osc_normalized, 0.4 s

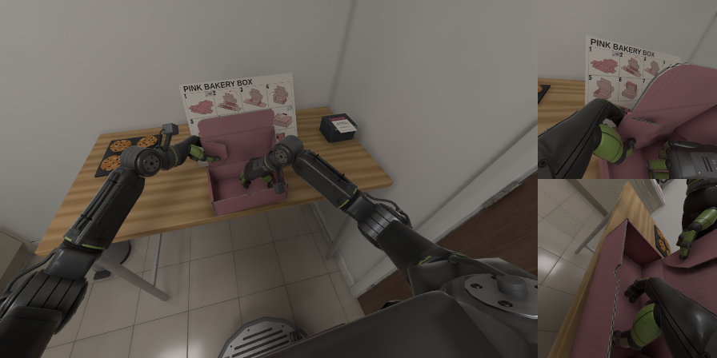R 552 -120 882, 23 -16 -96, 39 92 -6, 62, tips 15 10 125, 24 90 125, 7 84 125, -10 41 66, -22 39 59. L 613 -1 998, 0 -77 -63, -100 4 -4, 8, tips 15 -33 122, 23 -55 124, 6 -57 123, -10 -40 58, -21 -40 52. Base. Head -17 48. Camera 99 -22 1420, 64 -19 -74, -29 -96 0

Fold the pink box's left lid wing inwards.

[0.000, 0.000, 0.000, 0.000, 0.000, 0.000, -0.27, 0.000, 0.000, 0.000, 0.002, -0.042, 0.006, 0.000, 0.000, 0.000, 0.000, 0.000, 0.000, 0.000, 0.000, 0.000, 0.000, -0.004, 0.001, -0.002, -0.015, 0.005, 0.99, 0.000, -0.029, -0.008, -0.004, 0.018, -0.006, 0.001, 0.026, -0.006, 0.002, -0.012, -0.007, -0.003, -0.008, -0.009, 0.000, 0.000, 0.000, 0.000, 0.000]
